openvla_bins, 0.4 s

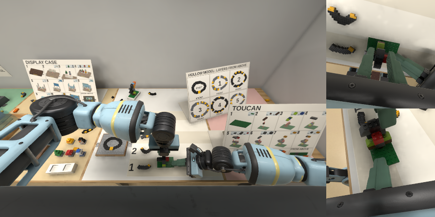R 54 257 537, -79 32 51, 13 -73 67, 0. L 3 196 513, -1 67 74, 100 1 0, 24. Base. Head 0 48. Camera 590, 0 -67 -74

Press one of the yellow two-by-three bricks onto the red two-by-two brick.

128 128 128 128 128 128 0 83 102 107 128 128 128 75 128 128 128 128 128
